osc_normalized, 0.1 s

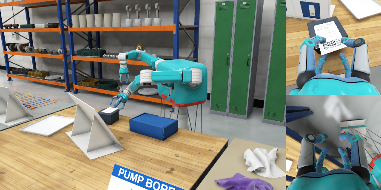R 358 -372 988, 0 0 -100, -63 78 0, 42, tips 0 -28 123, 28 0 123, 0 28 123, -28 0 123. L 532 -28 887, 78 37 -50, 62 -49 61, 52, tips 0 33 123, 33 0 123, 0 -33 123, -33 0 123. Base. Camera 915 1706 1454, -32 -91 -26, -94 33 -2

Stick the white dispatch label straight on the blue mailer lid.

[0.000, 0.000, 0.000, 0.000, 0.000, 0.000, 0.34, 0.000, 0.000, 0.000, 0.000, 0.000, 0.000, 0.000, 0.000, 0.000, 0.000, 0.000, 0.000, 0.007, -0.001, -0.001, 0.000, 0.000, 0.000, 0.16, 0.000, 0.000, 0.000, 0.000, 0.000, 0.000, 0.000, 0.000, 0.000, 0.000, 0.000, 0.000, 0.000, 0.000, 0.000]
